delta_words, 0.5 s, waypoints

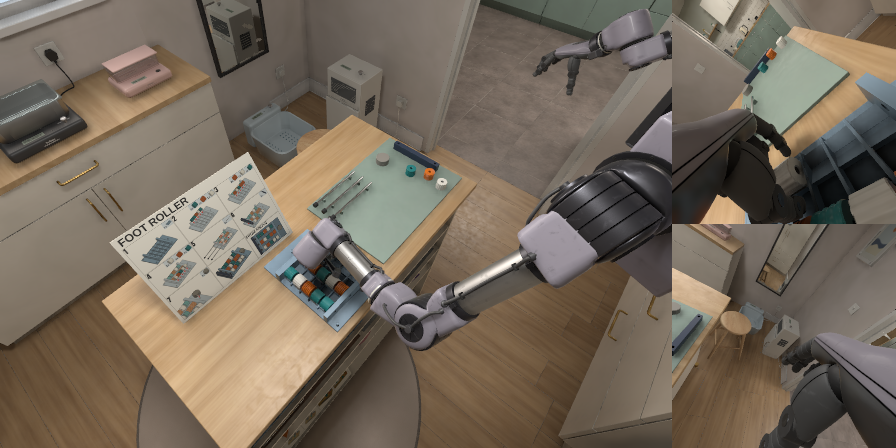R 658 637 986, 0 100 0, -50 0 86, 96, tips 15 -12 123, 26 105 124, 5 106 125, -16 106 122, -40 102 103. L -20 952 573, -16 97 16, -57 4 -82, 32, tips 15 -14 124, 23 -78 126, 5 -43 70, -11 -41 62, -27 -38 56. Base. Camera 1837, 0 81 58, 100 0 0

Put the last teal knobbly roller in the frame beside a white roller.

R right 0 L right 2 up 12 away 4 open 2t500501500i500499500m500500502r500500504l500501503 B500500500
